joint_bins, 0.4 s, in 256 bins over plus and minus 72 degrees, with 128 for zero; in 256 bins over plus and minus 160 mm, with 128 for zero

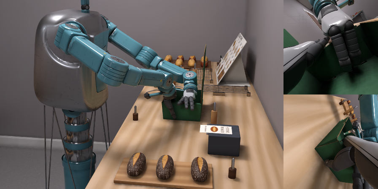R joints 76 43 -94 100 80 -36 -41, 488 -102 21, 31 0 -95, 0 100 0, 4, tips 17 39 123, 21 59 124, 4 59 125. L joints 63 -2 -64 39 116 -49 -79, 542 -122 24, -2 -48 -88, -13 87 -48, 29, tips 56 -104 74, 27 -143 97, 4 -153 102. Torso joints 317. Base. Camera 588 -1724 593, -15 95 -28, 99 15 0

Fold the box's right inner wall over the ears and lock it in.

128 128 128 127 129 128 126 0 128 128 128 128 128 128 128 128 128 130 125 122 117 140 126 118 78 128 128 128 128 128 128 128 128 128 127 128 128 128
